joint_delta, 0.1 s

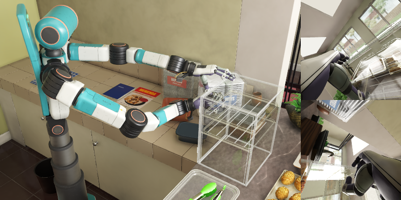R joints 58 26 -70 64 -54 -66 46, 756 -276 189, 52 -85 0, 74 45 50, 16, tips 17 24 104, 17 72 105, 7 36 87, -9 31 78, -18 32 70. L joints 90 -16 -85 40 28 -24 57, 714 -307 312, 53 -39 -76, -61 44 -66, 93, tips 15 10 122, 21 -112 115, 3 -115 120, -13 -113 116, -28 -102 98. Torso joints 381. Camera 30 -1411 983, 27 82 -50, 94 -33 -3

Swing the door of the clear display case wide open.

R506498501472497519518499t500500500i500500500m500500499r500499499l500500500 L502463460423635518403500t500500500i501513505m503527506r501510504 T499
